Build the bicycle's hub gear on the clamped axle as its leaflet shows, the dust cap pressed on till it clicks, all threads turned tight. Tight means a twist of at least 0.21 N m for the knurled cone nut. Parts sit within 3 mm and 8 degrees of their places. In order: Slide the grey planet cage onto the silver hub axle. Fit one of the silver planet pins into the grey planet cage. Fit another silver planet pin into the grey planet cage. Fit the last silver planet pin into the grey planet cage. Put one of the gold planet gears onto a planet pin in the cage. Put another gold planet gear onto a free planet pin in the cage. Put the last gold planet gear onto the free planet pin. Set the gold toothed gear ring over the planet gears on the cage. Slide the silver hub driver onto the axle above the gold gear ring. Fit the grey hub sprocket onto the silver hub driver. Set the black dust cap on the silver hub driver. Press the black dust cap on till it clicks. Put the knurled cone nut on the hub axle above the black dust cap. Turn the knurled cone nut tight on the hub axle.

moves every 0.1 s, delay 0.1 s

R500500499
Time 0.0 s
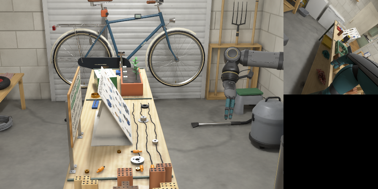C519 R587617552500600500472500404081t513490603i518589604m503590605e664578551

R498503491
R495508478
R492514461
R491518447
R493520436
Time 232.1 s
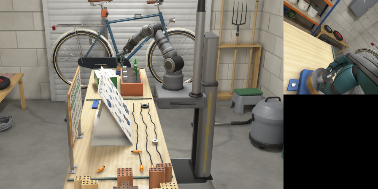C519 R462662892497600501415497553032t513517605i520562606m506561605e525585819

hold
hold
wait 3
R499496500
R499490500
R500480500
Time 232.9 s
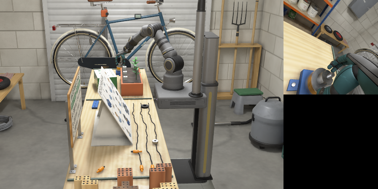C519 R462661892497600501415497553050t513508605i520570606m506570605e525585819

R500471500
R500464494
R500459484
R501464467
R502477447
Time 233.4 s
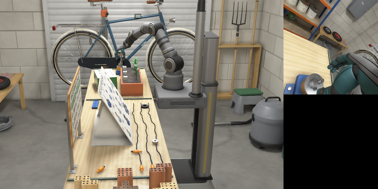C519 R462649891497600501415497553050t513508605i520570606m506570605e526581815

R502490432
R500497423499500499500
R497500422
R492500422
R486501423
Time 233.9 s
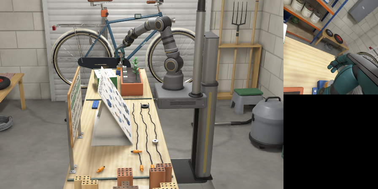C519 R462643863497600501415497553050t513508605i520570606m506570605e538571798

R480500425
R477500426500499499500
R475500427
R477499426500500499500
R482500425
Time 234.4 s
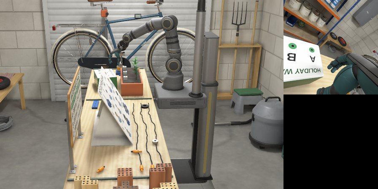C519 R455644831498600501415498552050t513508605i520570606m506570605e546568790

R489500423
R495500423
R500499423499500500500
R504499423
R508500423
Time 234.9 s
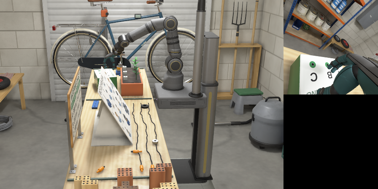C519 R450644797499600501415498552050t513508605i520570606m506570605e547568787

R511500423
R516500425
R520500426499500499500
R524501427
R527504428
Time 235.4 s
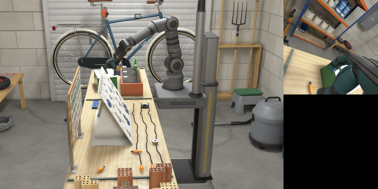C519 R455643764499600500415499552050t513508605i520570606m506570605e546568783

R527513432
R526527439
R520542453
R513551471
R506551486
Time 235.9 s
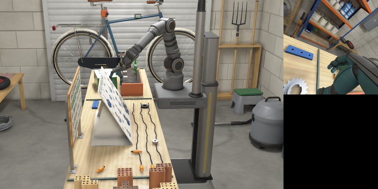C519 R466651736500600500415499552050t513508605i520570606m506570605e539570775

R503544496
R501531500
R500516501
hold
hold
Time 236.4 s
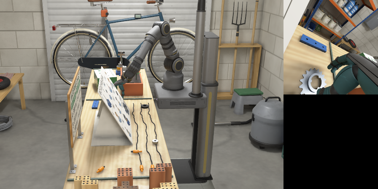C519 R468668732500600500415500552050t513508605i520570606m506570605e532574769

hold
hold
hold
hold
R499500502
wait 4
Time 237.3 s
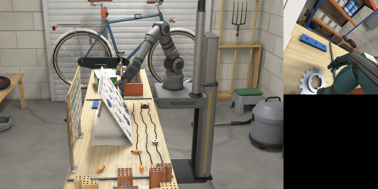C519 R468669732500600500415500552050t513508605i520570606m506570605e532574769

R500508499
R500515497
R500520497
R500518498
R500515500
R500513501
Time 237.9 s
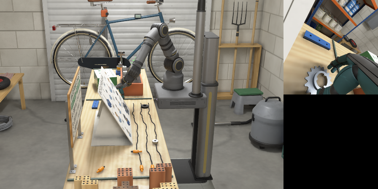C519 R468674731500600500415500552050t513508605i520570606m506570605e529576767

R500508501
R500504501
hold
hold
Rt500504500i500498500m500497500
Rt500506500i500496500m500495500
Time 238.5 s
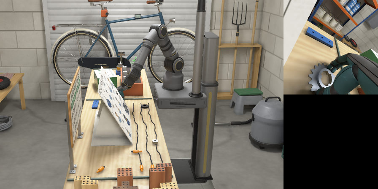C519 R468678731500600500415500552050t513508605i520570606m506570605e528577765

Rt500506500i500496500
Rt500505500i500495500m500495500
Rt500499500i500495500m500495500
Rt500499500i500499500m500499500
Rt500505499i500499499m499499499
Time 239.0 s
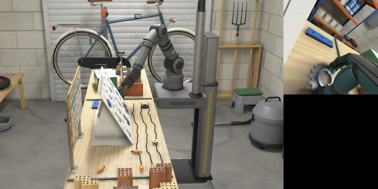C519 R468678731500600500415500552041t513511605i520565606m506564606e528577765

Rt501511498i500498499m499498499
R500499501t501513498i500496499m500496499
R500493501m500495499
R499485501i499494500m500494499
R499475501
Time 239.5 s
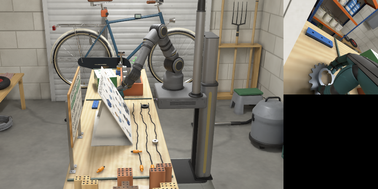C519 R468677731500600500415500552038t513514604i520565605m505565605e528577766

R499466500
R500455501
R499444503
R497437514500503499500
R496438527500507499500
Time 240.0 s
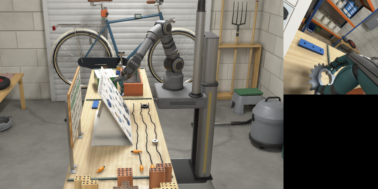C519 R468659732500600500415500552038t513514604i520565606m505564605e535573771

R493451547500515500500
R491468562500522500500
R490484573501526500500
R491493577501527500500
R493498578501526500500
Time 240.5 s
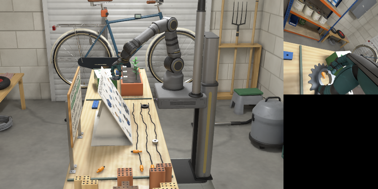C519 R465643754500600500432500573038t513514604i520565606m505564605e544569780

R496500578500526500500
R499500578500526500500t499511499i500494499
R501500578500526500500
R503499578501525500500
R505499578501525500500
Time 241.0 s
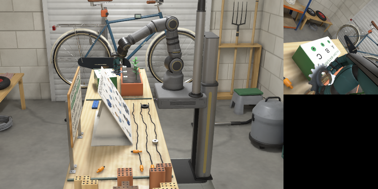C519 R464643788500600499465501594038t512514605i520564606m505564605e547568784

R505499578501523500500
R504500578501519500500
R502500578501512500500
R501500578500506500500
R500499578t502511498i499495499
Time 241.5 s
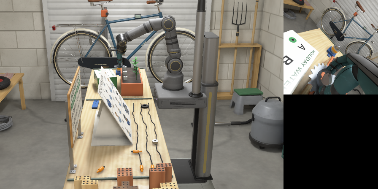C519 R466643822500600500492500600038t512514605i520564605m505564605e544568787

R499499578
R498499578
R498499578
R497499578
R497499578
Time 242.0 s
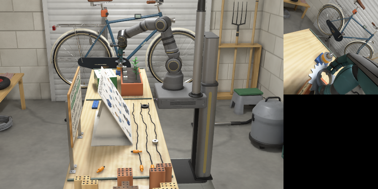C519 R466643855500600499494501600038t513514604i520565605m505564605e536570792

R497500578
R497500577
R497502571
R497505561
R497513542
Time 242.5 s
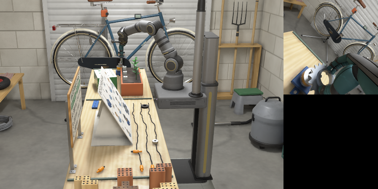C519 R465643888500600499494501600038t513514604i520565605m505564605e523578805

R498519524
R498516509
R499509502
hold
hold
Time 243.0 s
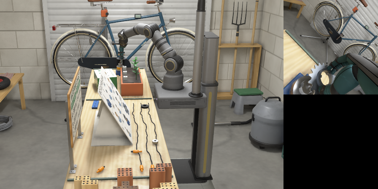C519 R465649897500600500493500600038t513514604i520565605m505564605e519584812

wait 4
R499499499
hold
hold
hold
R498503495
R496507490
R494508488
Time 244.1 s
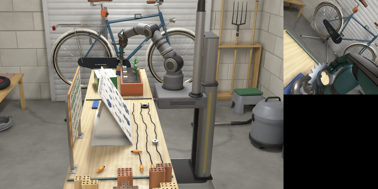C519 R464649896500600500493500600038t513514604i520565605m505564605e519584812

R495507489
R496504492t499511498
R498503495
R499506497
R499510499
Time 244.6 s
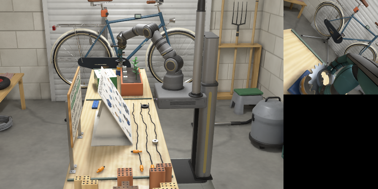C519 R463652892500600500493500600038t512514604i520565605m505564605e518584810

R499512499
R500512500
R500510500t502511498m501494498
R500507500
R500504500
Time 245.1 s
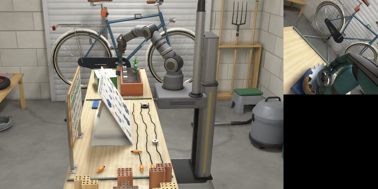C519 R462657892500600500493500600038t512514604i520565605m505564605e516585810

R500502500
hold
hold
hold
R500503499
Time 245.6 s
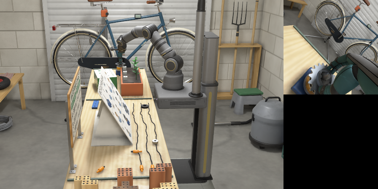C519 R462658892500600500493500600038t513514604i520565605m506564605e516585810

R500506499
R500508500
R500508500
R500507500
R500505500
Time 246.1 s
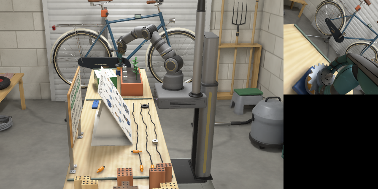C519 R462661892500600500493500600038t513514604i520565605m506564605e515586810

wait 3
Rt500508499i499496499m499496499
Rt500503500i500499500m500499500
Rt500499500i500501500m500501500
Rt500499500i500501500
Rt500498500i500502500m500502500
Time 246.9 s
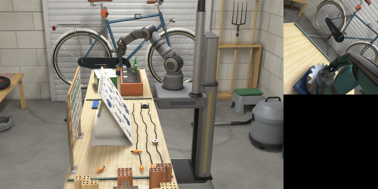C519 R463662892500600500493500600042t513512604i520566605m506566605e515587810

Rt500498500i500503500m500503500
Rt500494500i500506500m500506500
Rt500495500i500505500
Ri500503500
Rm499502500
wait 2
R499499500
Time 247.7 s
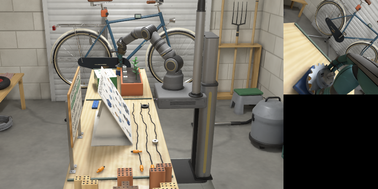C519 R463662892500600500493500600053t513507604i520572605m505572605e515587810

R499493500
R499485500
R500474500
R501466498
R503461488
R506460474
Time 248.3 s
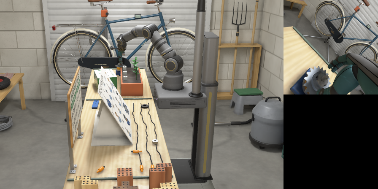C519 R462655892500600500493500600053t513507604i520572605m505572605e517585810

R512471454
R517485437
R519496426500500500500
R518500422
R514501421
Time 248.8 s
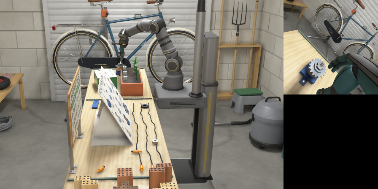C519 R468644872499600500493499600053t513507604i520572605m505572605e529574797

R509501421
R502500420
R496500420
R491500420
R490500420
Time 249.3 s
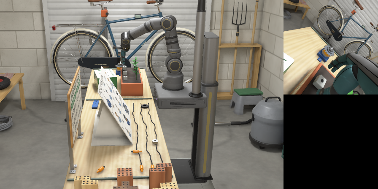C519 R471644838499600501493499600053t513507604i520572605m505572605e545568790

R492501419499497499500
R496500420499493499500
R501500420500488499500
R506500420500485500500
R510500421499483500500
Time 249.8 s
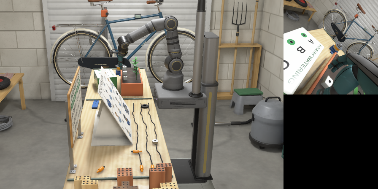C519 R468644803500600501486499599053t513507604i520572605m505572605e547568786

R513500421499483500500
R515500422499483499500
R519500423499482499500
R524500425499481499500
R531500428499480500500
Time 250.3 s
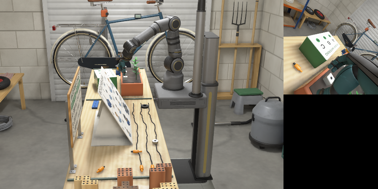C519 R474644769500600501462499592053t513507604i520572605m505572605e549568783

R539500432499480500500
R545500436499479499500
R550501439500479499500
R551505443500479499500
R549519448500480499500
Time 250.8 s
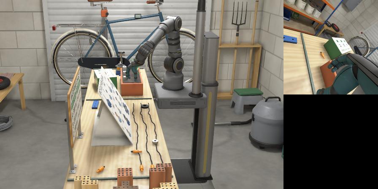C519 R491644739500600500436499577053t513507604i520572605m505572605e551568781

R543533455499482499500
R531547468499488499500
R518553481
R507549493
R502539498499499500500
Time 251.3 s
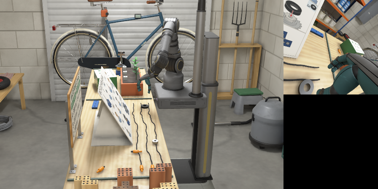C519 R508658721500600501420500560053t513507604i520572605m505572605e546570772

R500524501
hold
hold
hold
hold
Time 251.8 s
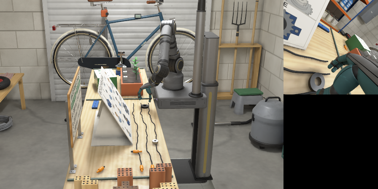C519 R508669721500600500420500559053t513507604i520572605m505572605e542572767

hold
hold
R499499501
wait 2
R499508501
R498516501
R499520501
R499519501
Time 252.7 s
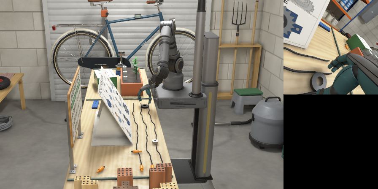C519 R508672721500600500420500559053t513507604i520572605m505572605e541573766

R500516501
R499513501
R499508501
hold
hold
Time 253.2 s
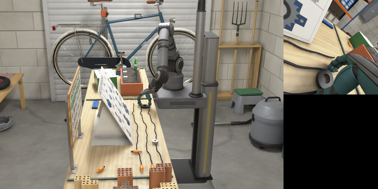C519 R508678721500600500420500559053t513507604i520572605m505572605e539575762

hold
Rt500504500i500497500m500497500
Rt500506500i500495500m500495500
Ri500495500
Rt500505500i500495500m500495500
Rt500504500i500495500m500495500
Rt500504500i500495500m500495500
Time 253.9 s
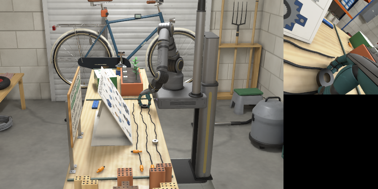C519 R508678721500600500420500559042t513512604i520566605m505567605e538575762

Rt500499500i500501500m500495500
Rt500503500i500499500m500499500
Rt501510499i499496499m500497499
Rt501517497i499492499m500495498
Rt501512498i499495499m500496498
R500494501t501512498i500494499m500494498
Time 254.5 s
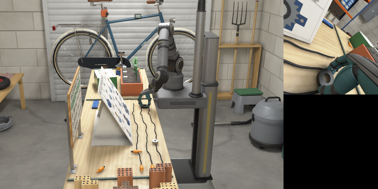C519 R508678721500600500420500559038t513514604i520565605m505564605e538575762

R499486501i500493499m500494499
R499476501t500512498
R499468501
R499457501m500493498
R498447501t501513498
